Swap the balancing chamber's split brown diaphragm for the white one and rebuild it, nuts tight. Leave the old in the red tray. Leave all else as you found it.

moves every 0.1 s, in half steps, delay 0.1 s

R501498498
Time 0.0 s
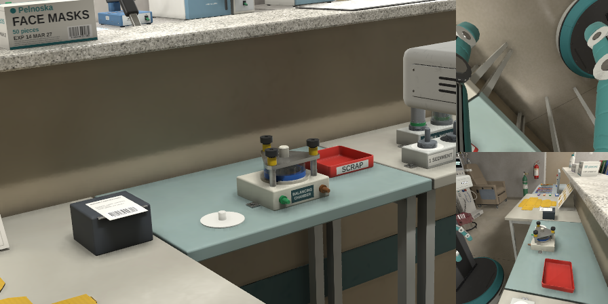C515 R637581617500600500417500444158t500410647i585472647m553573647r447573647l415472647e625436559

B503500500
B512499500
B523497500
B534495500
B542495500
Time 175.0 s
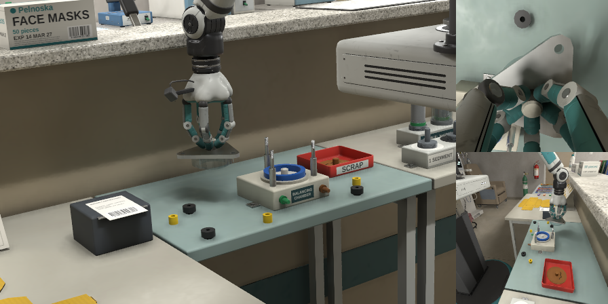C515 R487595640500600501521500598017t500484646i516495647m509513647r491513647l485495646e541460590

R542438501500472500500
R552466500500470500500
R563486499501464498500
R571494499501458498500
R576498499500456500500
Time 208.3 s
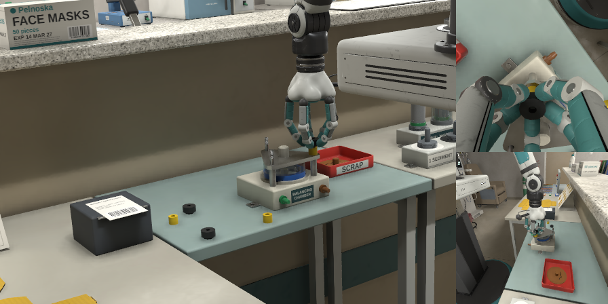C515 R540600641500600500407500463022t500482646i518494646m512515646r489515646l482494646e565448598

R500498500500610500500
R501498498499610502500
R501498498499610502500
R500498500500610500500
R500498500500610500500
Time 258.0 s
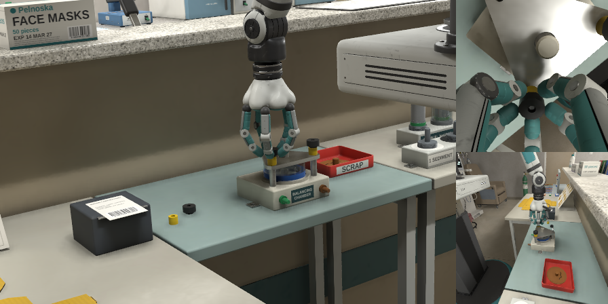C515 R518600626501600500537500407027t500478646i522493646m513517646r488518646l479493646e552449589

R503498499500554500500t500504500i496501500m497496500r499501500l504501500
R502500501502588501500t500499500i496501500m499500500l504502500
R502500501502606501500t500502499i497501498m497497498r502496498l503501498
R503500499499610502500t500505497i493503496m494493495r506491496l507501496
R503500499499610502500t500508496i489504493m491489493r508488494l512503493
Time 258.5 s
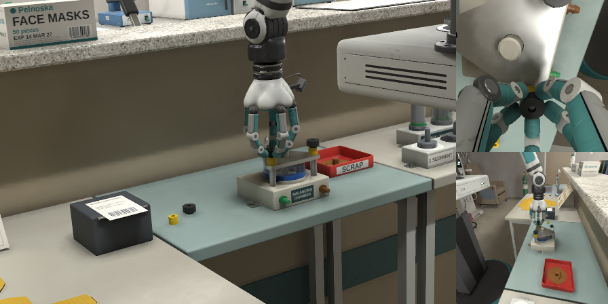C515 R518600626500600500471500404024t500480646i519493647m512515647r488517646l481495647e552449589

R502498501500610500500t500508496m491490493
R502498501500610500500
R502498501500610500500
R502498501500610500500l511502494
R502498501500610500500r508491494
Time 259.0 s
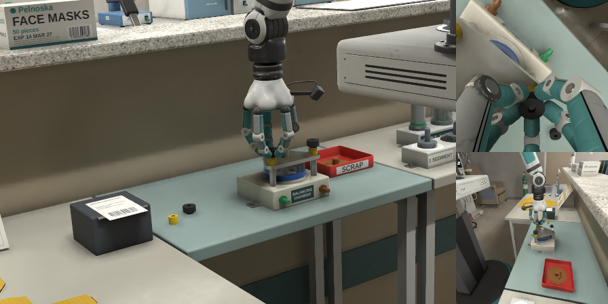C515 R517600626500600500404500474022t500481646i518493646m512514646r489515646l481495646e552449589

R504498499500610500500
R504498499500610500500
R503498499500608500500
R503498499500606500500
R504498499500604500500
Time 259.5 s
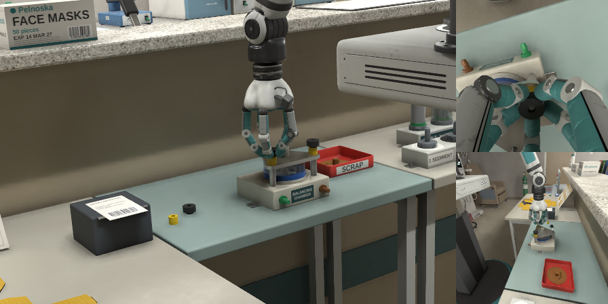C515 R517600626500600500426500567022t500481646i518493646m512514646r489515646l481495646e552449589

R504498499500604500500
R503498499500604500500
R503498499500604500500
R503498499500604500500
R503498499500604500500
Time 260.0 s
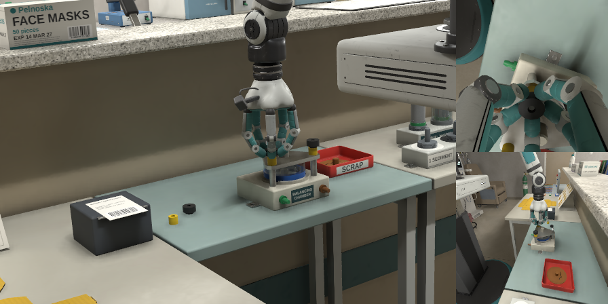C515 R517600626500600500502500600022t500481646i518493646m512514646r489516646l482495646e552449589

R503498499500604500500
R503498499500606500500i490506495r507489494l511501495
R503498499502606501500
R503498499502604501500
R503498499499604502500
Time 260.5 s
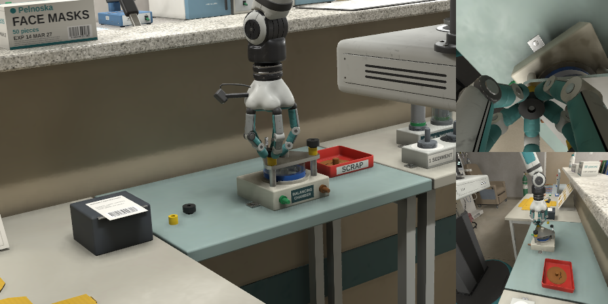C515 R517600626500600500588499547022t500481646i518493646m512514646r489515646l482495646e552449589

R503498499499604502500
R503498499500604500500
R503498499500604500500
R503498499500592500500
R502498501500554500500
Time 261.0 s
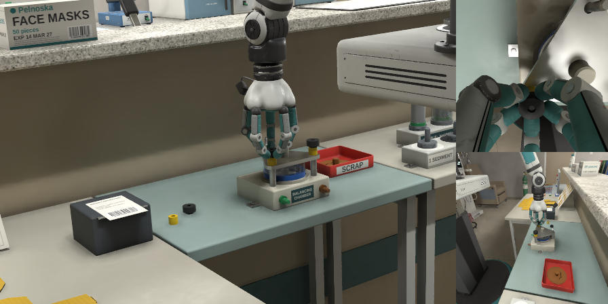C515 R518600626500600500593500464021t500481646i518493646m512514646r489515646l482495646e552449589

R502498501500518500500
hold
Ri490504495m491491494r509490494
Rt500505498i493503497m494494496r506494496l507501497
Rt500501499i498501499m499499499r501498499l502500499
R503498499500494500500t500499500i501500500m501500500r499500500l499500500
R503498499500484500500m500501500
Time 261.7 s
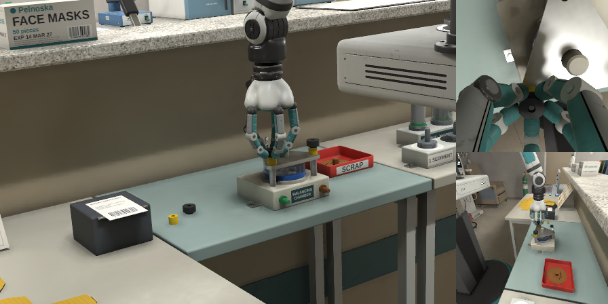C515 R518600626500600500582500443023t500480646i519493646m512515647r488516647l481495646e552449589

R503498499500466500500t500499500i501500500m500501500r500501500l499500500
R503498499500434500500t500499500i501500500m501501500l499500500
R502498501499408502500t500497500i502499500m502502500r499503500l498499500
R502498501499398502500m502501499r499502499
R502498501500396500500t500499500m502501499
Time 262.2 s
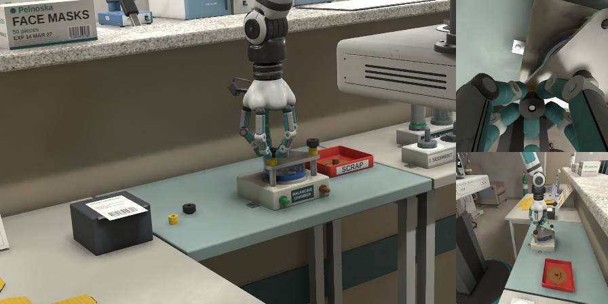C515 R517600626500600500600500494028t500477646i521493647m513517647r487517647l479494646e552449589

R503500499500394500500r499501500
R503500499500394500500i501500500m501502500r499501500l499499500
R504498499500394500500t500499500i501500500
R503498499499394502500r500501500
R503498499499394502500i501500500
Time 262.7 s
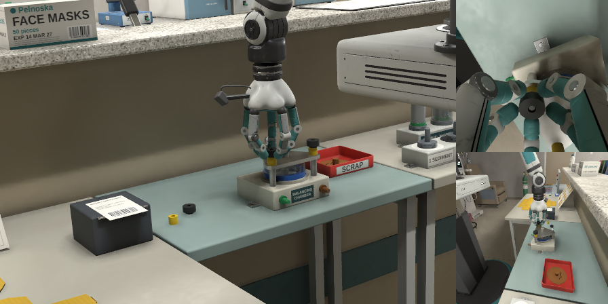C515 R518600626500600500561500579032t500476646i522492647m515519646r486519646l478493646e552449589

R503498499500396500500l499500500
R502498501500396500500
R502498501500394500500
R504498499500394500500
R503498499500394500500
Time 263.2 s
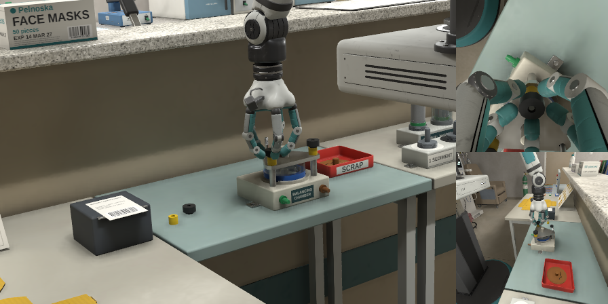C515 R517600626500600500469500595032t500476646i523492647m515519646r486519646l477493646e552449589

R503498499500394500500
R502498501500396500500
R502498501500396500500
R503498499500394500500
R503498499500394500500
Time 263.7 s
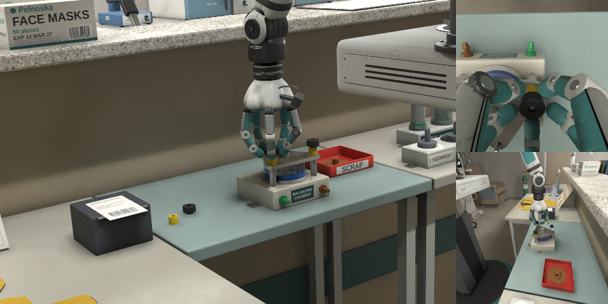C515 R517600626500600500404500529032t500476646i523492647m515519646r486519646l477493646e552449589

R503498499500394500500
R502498501500394500500
R503498499500396500500
R503498499500396500500
R503498499500394500500
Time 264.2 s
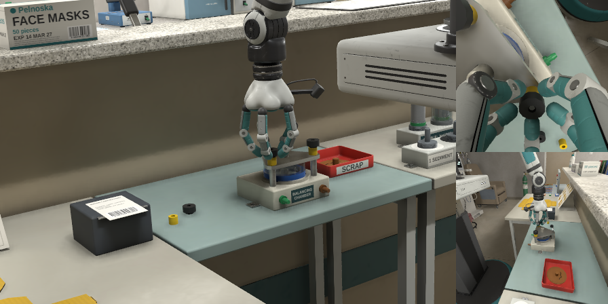C515 R517600626500600500422500437032t500476646i523492647m515519646r486519646l477493646e552449589

R502498501500394500500
R502498501500394500500
R504498499500400500500
R504498499500434500500
R503498499499474502500
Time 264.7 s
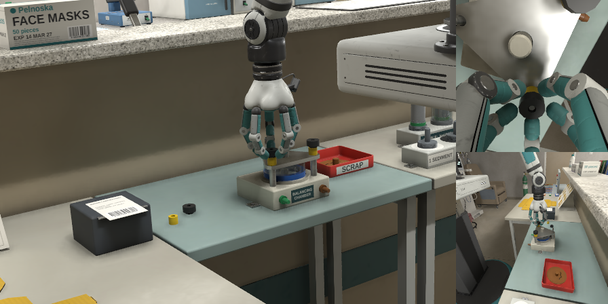C515 R518600626501600500504500400032t500476646i523492647m515519646r486519646l477493646e552449589

hold
R502500501500500500500
hold
R503498499
Rt500501500i499501500m499500500l501500500
R503498499500502500500t500504500i495502500m497497500r502497500l504501500
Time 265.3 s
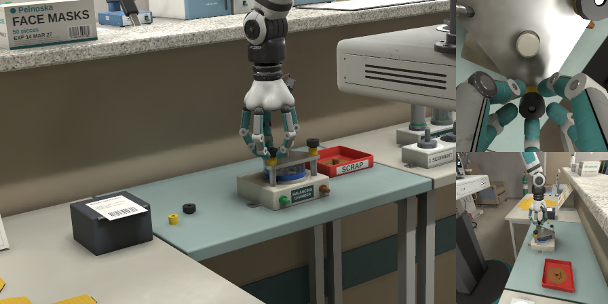C515 R517600626500600500509500400032t500476646i523492647m515519646r486519646l477493646e552449589

R502498501500504500500l505501500
R502498501500508500500t500504500i495502500m497497500l505501500
R503498499500518500500t500504500i497501500m497496500r502497500l505502500
R503498499500550500500t500504500i500500499m497496500r502497500l501500500
R503498499500584500500t500499500i500500499m500501500r503497500l500500499
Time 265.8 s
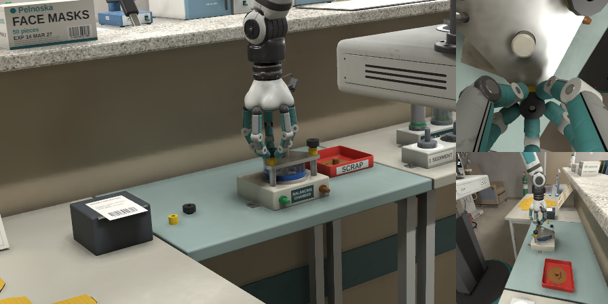C515 R517600626501600500497500400024t500480647i519493648m512516647r488516646l481494647e552449589

R504500499500602500500t500502499i495502498m497497498r502498499l505501498
R504500499500606500500t500508495i486505494m492490493r506492494l514504493
R503500499500606500500t500514493i480507490m487484489r510485490l521506489
R503498499500606500500t500516492i479507488m486482487r512483488l523507487
R503498499502606501500t500515492
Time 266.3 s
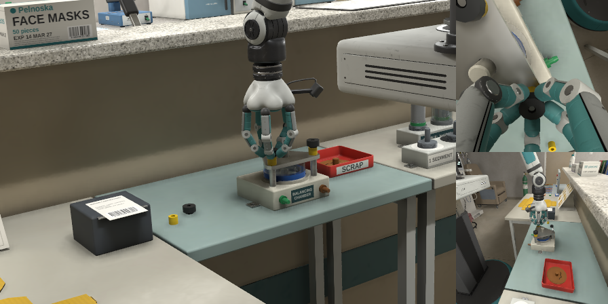C515 R517601626501600500418500442021t500482646i517494647m512514646r489515646l482494647e552449589

R503498499502608501500m486484488
R503498499500608500500r511483488
R502498501499606502500i480505488
R502498501499606502500
R502498501500606500500
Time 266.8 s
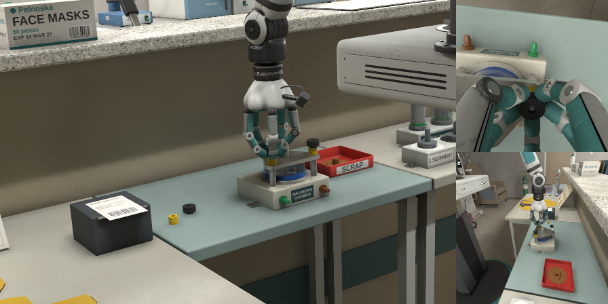C515 R518601626500600500407500536021t500482646i517495647m512514646r489515646l482495647e552449589

R502498501500606500500
R502498501500606500500
R502498501500606500500
R502498501500606500500
R503498499502606501500
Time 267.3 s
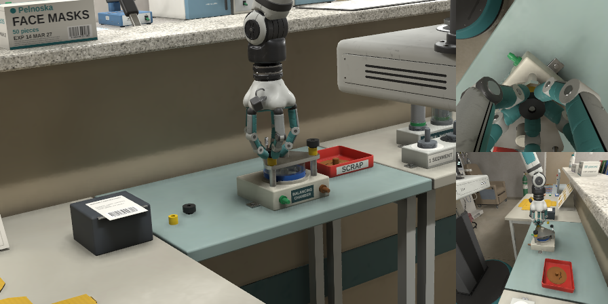C515 R517601626500600500468500595021t500482646i517494647m512514646r490515646l482495647e552449589

R502498501502608501500m484485487r509482488l522505487
R502498501500608500500
R502498501500608500500i481508488m481487487r507481488l522503487
R502498501500608500500
R502498501502608501500i483512489m478489488r504479489l522498488
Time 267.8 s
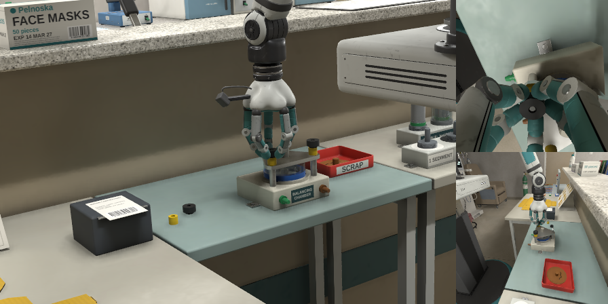C515 R517601626500600500560500580022t500482646i516491646m515512646r493517645l482498646e552449589

R504496499502608501500i486515490m478491488r502477489l524494487
R504496499500608500500i489519491m477493489r499476489l525489488
R503496499500608500500i490521491m477494489r497475489l525488487
R503496499500588500500i490523490m476495489r496474488l525486487
R503498499500474500500
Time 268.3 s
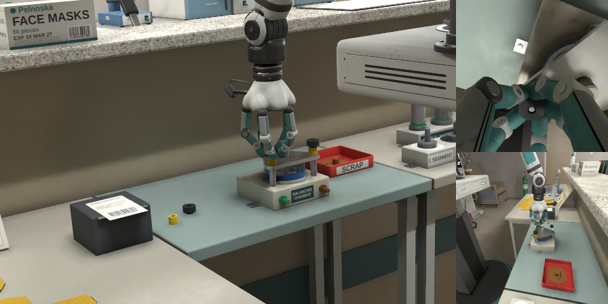C515 R517601626500600500599500488021t500482646i512487645m515509645r498519645l482502646e552449589

Rm475496489l525485487
hold
hold
hold
R503498499500500500500
hold
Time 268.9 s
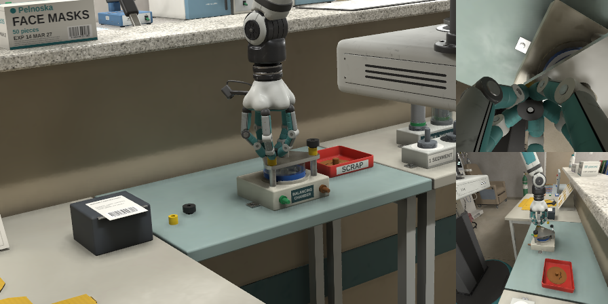C515 R517601626500600500600500509020t500482646i513490645m512512646r493517645l481498646e552449589

hold
hold
Rt500512494i490514492m487492492r503482491l522496489
R503498497499504502500t500504498i497505498m495498498r500494498l507498497
Rt500499500i501500500m500501500r499500500l500499500
R503498497500504500500r499500500l499499500
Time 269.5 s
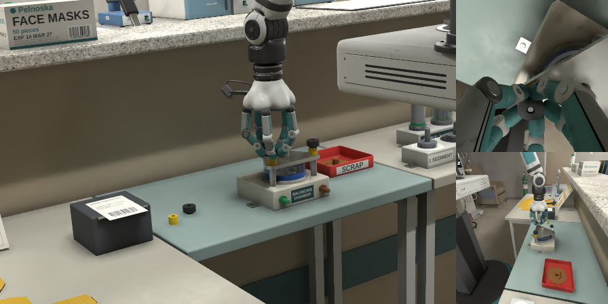C515 R517601626500600500600500509021t500481646i513489646m513512646r494518646l480499647e552449589

R503500497500504500500t500499500i501501500m499501500r498500500
Ri501501500r498500500l499499500
Rt500497500i503501500m500503500r497501500l497498500
R503498499t500493500i509501500m503507500r493504500l495496500
R503496499i511501500m503508500r491504501l496496500
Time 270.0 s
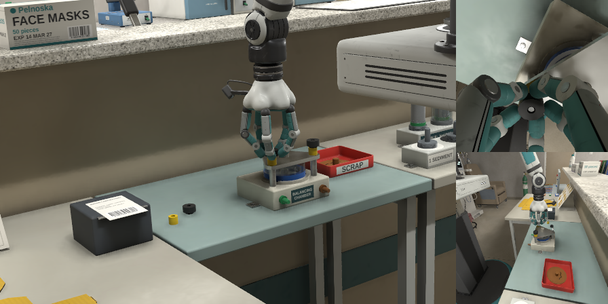C515 R517601626500600500600500507027t500478647i516488646m513515646r492520646l477497647e552449589

R503492499t500496500i509503500r494502501l498496500
R503480499t500499500i504502501m501503500r497500501
R500466500500496500500i501502501r499499500
R487454496500480500500l500499500
R468450488500460500500r500499500
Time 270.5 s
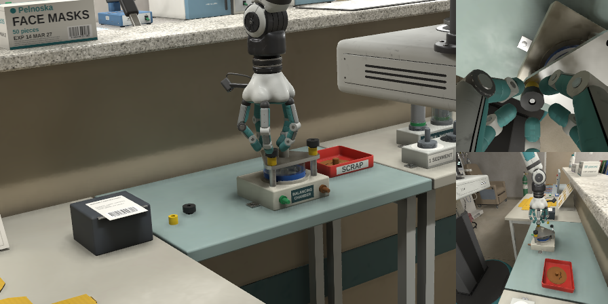C515 R517596626500600500599500510038t500473647i526491647m516522646r485522647l475493647e553447588

R441462479500436500500
R422478473500420500500
R415490471500412500500
R419498472500410500500
R422502473499412502500
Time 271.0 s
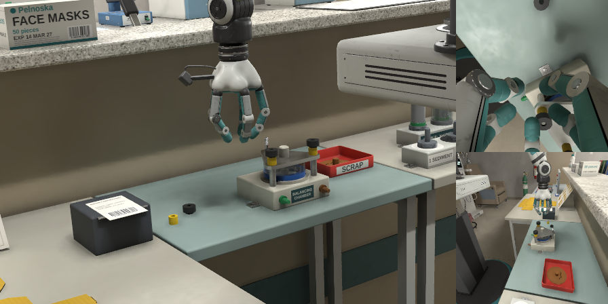C515 R499589620501600500572500569038t500473647i525491647m516522646r485522647l475492647e549445581

R424506474499412502500
R426510475500412500500
R428518475500410500500
R430528476497410501500
R434540477497412501500
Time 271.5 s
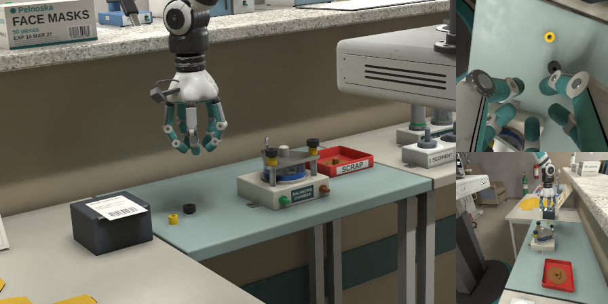C515 R480592614501600500507500600038t500473647i525491647m516522646r485522647l475492647e538453577

R444558478499414502500
R455570484501418503500
R474566490499434502500
R491550495500456500500
R501524498501478503500
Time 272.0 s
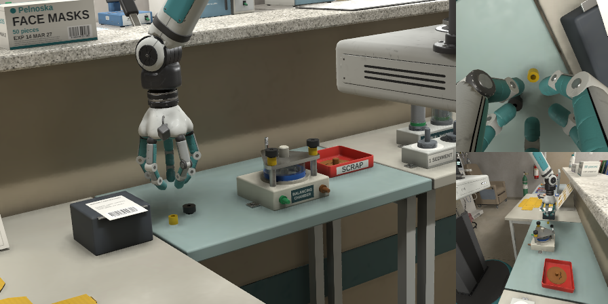C515 R466609609501600500434501575038t500473647i525491647m516522646r485522647l475492647e526469577

R503506499
hold
hold
R502516501500500500500
R504536501
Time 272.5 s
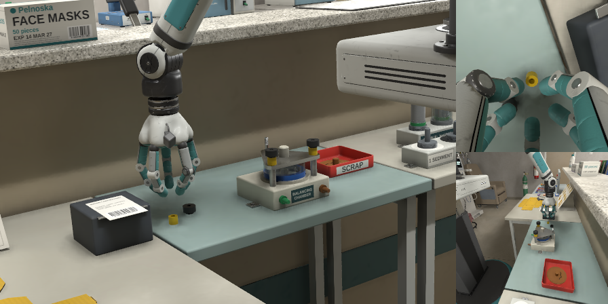C515 R466611609500600500430500571038t500473647i525491647m516522646r485522647l475492647e525471578

R504556499
R502564501
R503554499500498500500
R503536499
R502514501
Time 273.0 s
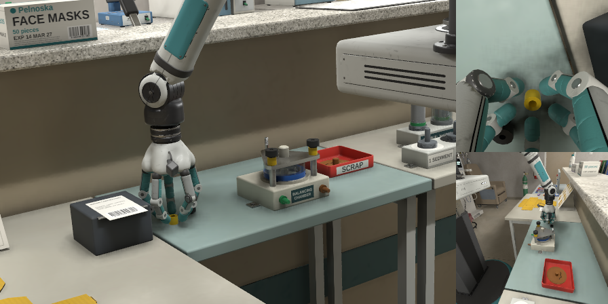C515 R466626609501600500429501570038t500473647i525491647m516522646r485522647l475492647e522482579

R504504499
hold
hold
Rt500504500i496502500m498498500r502497500l504501500
Rt500505500i495502500m497497500r503496500l505501500
Rt500505500i495502500r503496500l505502500
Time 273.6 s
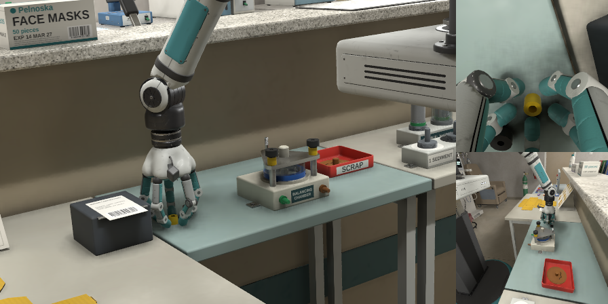C515 R466627609500600500429500570037t500474647i525492647m516521646r485521647l475492647e521484580

Rt500505500i494502500m498496501r503495500l505502500
Rt500505500i494502500m498496500r503495500l505502500
Rt500505500i494502500m497496500r503495500l505502500
Rt500505500i494502500m496495500r503495500l506502500
Rt500505500i494502500r504495500l506502500
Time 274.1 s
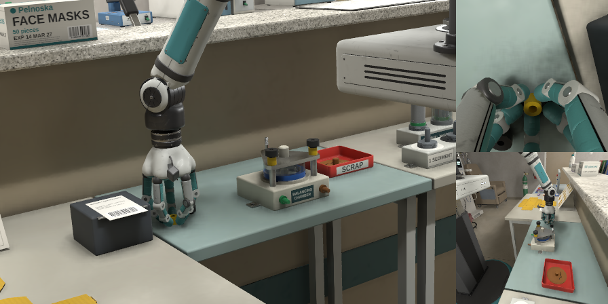C515 R466627609501600500429500570021t500483647i516495647m512516647r490514647l483495647e521484580

Rt500505500i498501499m497496500r501499499l506502499
Rt500500499m496495500l501500499
Rt500503498i493502497m497496498r504495497l505501497
R502496501t500506497i488504495m495493495r507490495l510502495
R502478501499498502500t500510495i485505492m493490492r510487493l514504492
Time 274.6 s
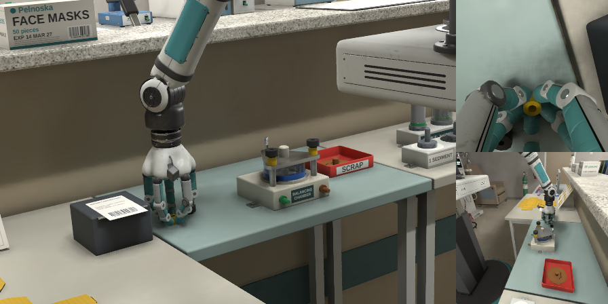C515 R466627609500600500429500570015t500485647i514495648m509512648r490513647l486496647e522484580

R504454501499494502500i487505492m494491493r509489493l513504493
R512426508500486500500t500508496i487505492
R522408515500478500500
R537404530500472500500i486505492m493490493r509489492l513503492
R552412542500468500500t500509495i486506492m492490493r509488492l514503492
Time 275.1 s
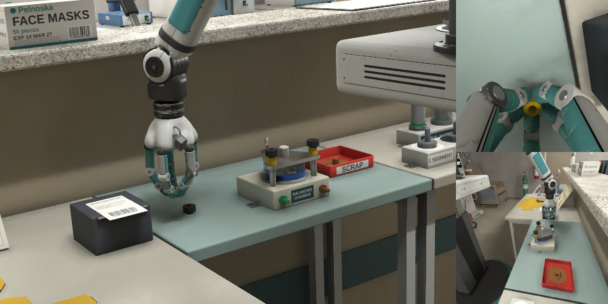C515 R469611611500600500421500561014t500486647i513495648m509512647r491512648l486496647e526472579

R563426553500466500500
R573442561501464498500
R580458567499464497500
R583468568499464497500
R585478571500464500500
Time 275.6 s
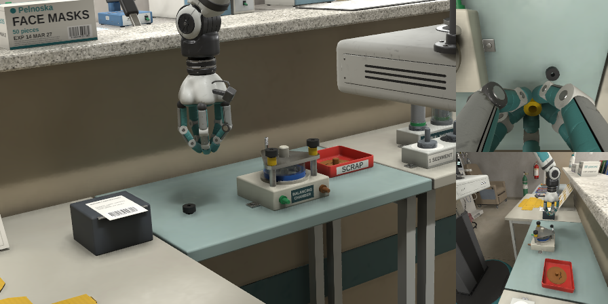C515 R487595627500600499406500533014t500486647i514495648m509512646r491512647l487496647e539457584

R584484573502466501500
R587492571500468500500
R585494571501468498500
R578500565501472498500
R566504556502478501500
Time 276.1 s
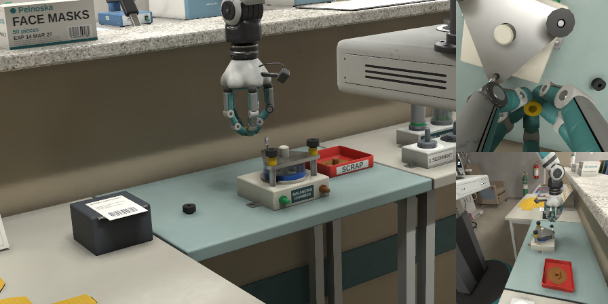C515 R506592645500600499400500506014t500486647i514495648m509512646r491512647l487496647e551454593

R545512535500486500500
R524516518
R509512505
hold
R501498498502500501500
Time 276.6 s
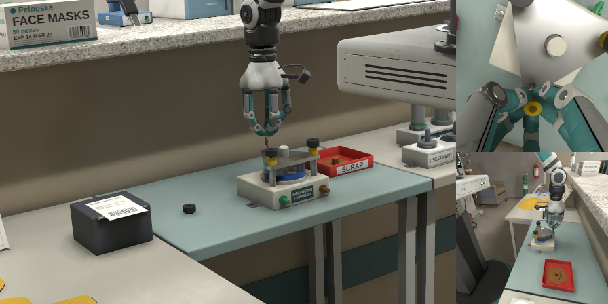C515 R516596653500600499400500494014t500486647i514495648m509512646r491512647l487496647e556456599

hold
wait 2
R503500499r510489492l514502493
R503502499
R502504501
R502506501
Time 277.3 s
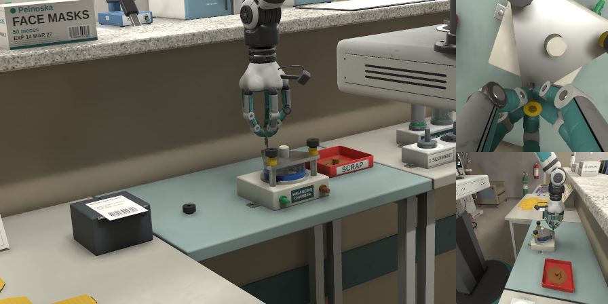C515 R516596653500600500400500494014t500486647i514495648m509512646r491512647l487496647e555456599

R503510499
R503510499
R502510501
R503510499
R503510499
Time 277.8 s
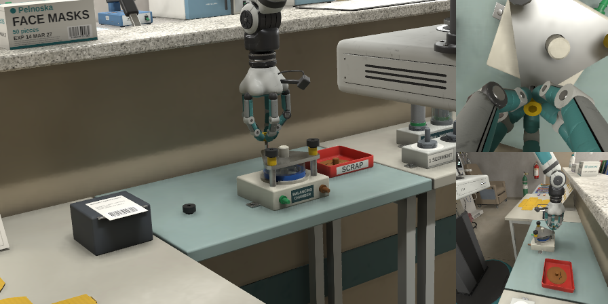C515 R516599653500600500400500494014t500486647i514495648m509512646r491512647l487496647e555458600

R503508499
R503508499
R503508499
R503510499
R503510499
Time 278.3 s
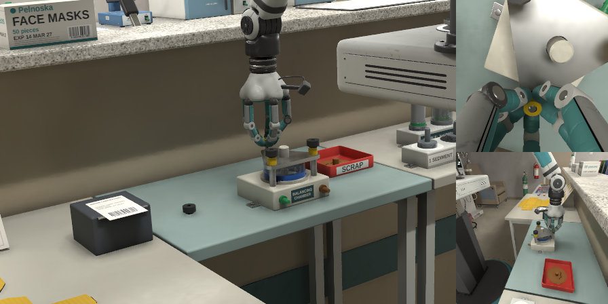C515 R516602653500600500400500494014t500486647i514495648m509512646r491512647l487496647e554460601

R503510499
R502508501
R502504501
Ri486507491
hold
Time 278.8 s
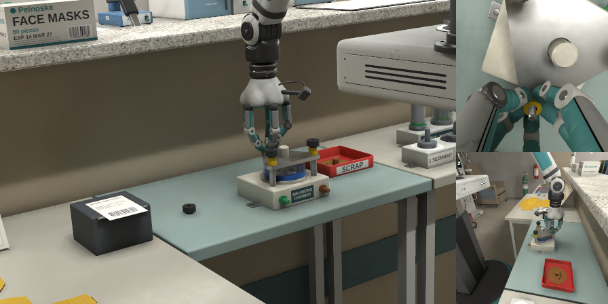C515 R516604653500600500400500494014t500486647i514495648m509512646r491512647l487496647e553461602

hold
R503498499500498500500t500505498i493503496m496495497r505494496l507501496
Rt500499500i500499500m500499500r500499500l501500500
Rm500501500r500501500l499500500
Ri501500500m500501500r500501500
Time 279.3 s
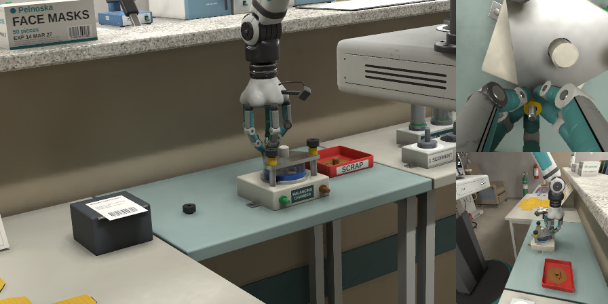C515 R516604653500600500400500493015t500486647i514495648m509513647r490512648l486496647e553461602

Rt500500499m500501499r500501499l499500499
Rt500499499i501500499m501501499r499501499
Rt500495499i505499499m503504499r497504499l495498499
Rt500491500i510497499m505506500r495507499l491496499
R502496501t500489501i511497500m506508501r495508500l490496500
R502492501i508498500l492497500
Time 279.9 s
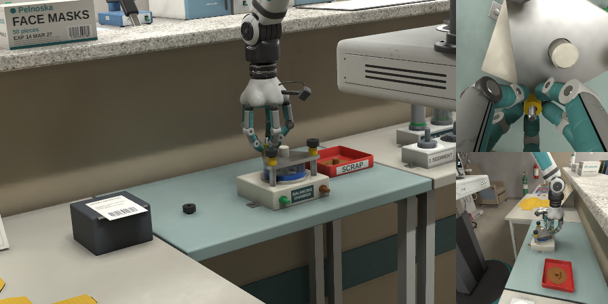C515 R516604653500600500400500493025t500480646i519494647m512517646r488516647l482494646e553461602

R503478499t500496500i504499500m502503500
R503466499
R499454497500498500500
R492450491500492500500
R466460475500476500500
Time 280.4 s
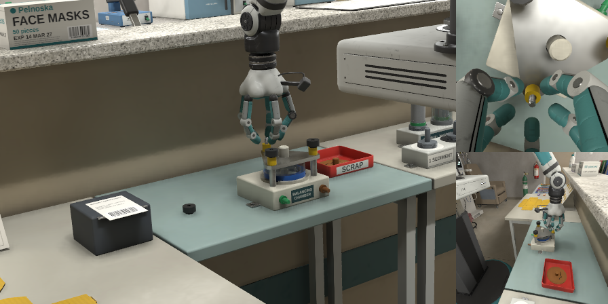C515 R516598653500600500400500493039t500472646i526492647m516522646r484522647l474491646e555457600

R440474456500460500500
R421488444500446500500
R414496439500438500500
R413504437500432500500
R413508437500428500500
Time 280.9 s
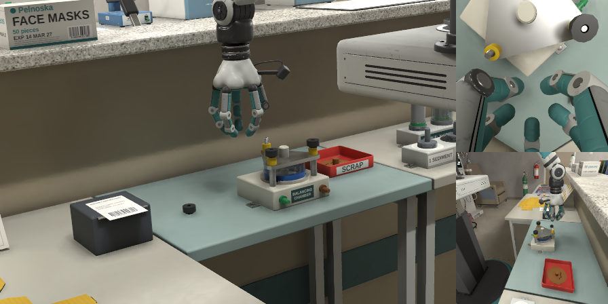C515 R502592644500600500408500461039t500472646i526492647m516522646r484522647l474491646e548455591

R414518439497428501500
R420532441497432501500
R432554449499436502500
R447568460499444502500
R471566478499458502500
